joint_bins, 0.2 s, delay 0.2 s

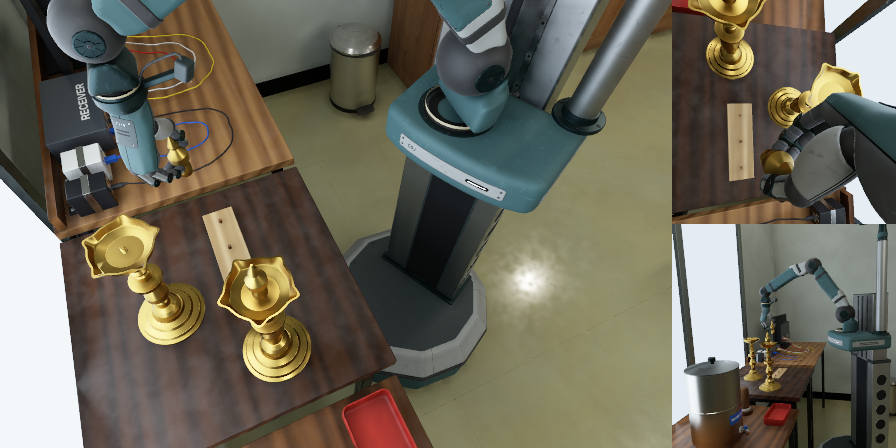R joints 32 26 92 62 -52, 459 -270 339, -56 -21 -80, 75 27 -60, 25, tips 15 27 124, 21 66 125, 4 66 125. Torso joints 697. Base. Camera 670 218 855, -43 -35 -83, -64 77 1

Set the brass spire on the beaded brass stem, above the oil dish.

121 140 110 134 107 27 128 128 128 128 128 128 128 128 128 128 128 128 128
